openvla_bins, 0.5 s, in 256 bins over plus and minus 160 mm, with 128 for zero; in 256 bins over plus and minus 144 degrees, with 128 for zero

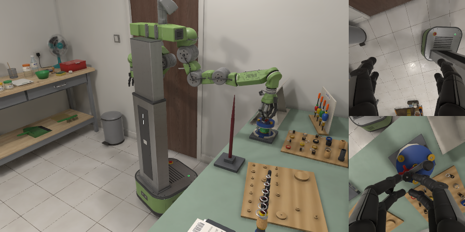R 564 0 1559, 3 91 41, 91 -20 38, 22, tips 18 -19 147, 18 19 147, -18 10 144, -18 -11 143. L -349 -260 2286, 3 91 41, 61 31 -73, 126, tips 18 74 147, 18 -74 147, -18 -74 147, -18 74 147. Base. Camera 820, -3 -91 -41

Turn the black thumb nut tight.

135 124 135 127 91 111 45 128 128 128 128 128 127 128 134 130 128 122 130 128 128 128 128 128 128 255 128 128 128 128 128 128 128 128 128 128 128 128 128 128 128
